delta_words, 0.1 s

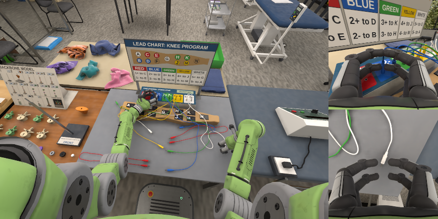R 361 742 246, 0 100 0, 100 0 9, 19, tips 18 -18 131, 18 18 131, -18 18 130, -18 -18 131. L -68 667 605, 59 0 80, 80 0 -59, 0, tips 18 6 131, 18 -4 131, -18 -10 130, -18 10 130. Base. Camera 1541, 0 82 58, 100 0 0

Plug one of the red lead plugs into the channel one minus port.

R up 9 away 4 cw 1 close 1t500500500i500500500m500500500r500500499 L down 1t500483487i500525479m500524482r500476482 B500500500
